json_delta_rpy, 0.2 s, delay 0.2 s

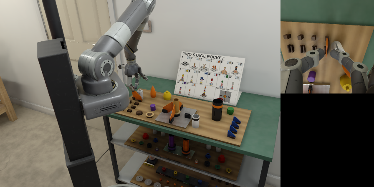R 337 456 114, 0 0 -100, 76 65 0, 12, tips 0 -19 175, 30 122 160, 0 17 178, -30 121 160. Base. Camera -65 -970 912, 26 83 -50, 94 -34 -9

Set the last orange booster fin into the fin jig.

{"arm": {"position": {"x": 0.0, "y": 0.1, "z": -4.5}, "grip": 0.02, "thumb": {"thumb_x": 0.0, "thumb_y": 4.2, "thumb_z": 1.0}, "index": {"index_x": 0.0, "index_y": -1.1, "index_z": 1.1}, "middle": {"middle_x": 0.0, "middle_y": -5.1, "middle_z": 0.1}, "ring": {"ring_x": 0.0, "ring_y": -1.4, "ring_z": 1.4}}}
